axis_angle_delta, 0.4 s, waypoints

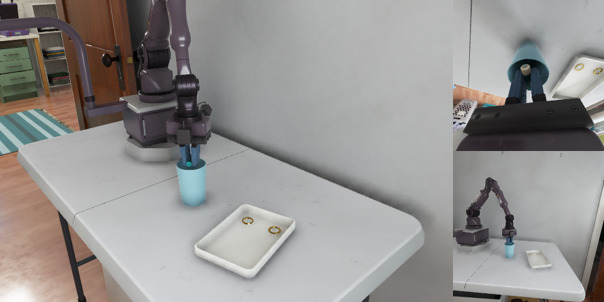R 371 -83 859, 0 0 -100, 69 72 0, 12. Camera 1134 -461 1246, -77 49 -40, 54 84 -2

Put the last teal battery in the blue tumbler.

position: 0.0 -0.1 -4.5; rotation: -0.07 -0.98 -0.20 0.1; gripper: 0.0
